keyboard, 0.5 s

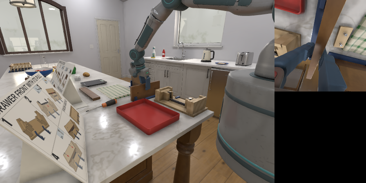R 51 301 951, 21 97 15, -58 0 81, 18. Base. Camera 374, -1 33 95, 100 2 0

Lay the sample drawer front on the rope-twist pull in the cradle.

> r29 q1 x18
